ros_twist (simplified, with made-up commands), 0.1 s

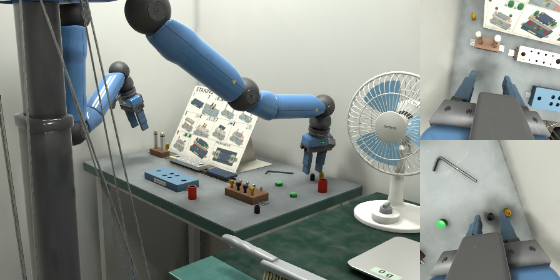R 682 -271 40, 4 17 -98, 97 -26 0, 40. L 372 320 142, 34 0 -94, 1 -100 0, 61. Base. Camera -602 -1268 511, 62 75 -23, 77 -64 0

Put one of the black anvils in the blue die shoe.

right_twist: {linear: {x: -0.004, y: -0.006, z: -0.061}, angular: {x: 0.00, y: 0.00, z: 0.00}}
right_gripper: {position: 0.040}
left_twist: {linear: {x: 0.000, y: 0.000, z: 0.000}, angular: {x: 0.00, y: 0.00, z: 0.00}}
left_gripper: {position: 0.061}
cmd_vel: {linear: {x: 0.000, y: 0.000}, angular: {z: 0.00}}
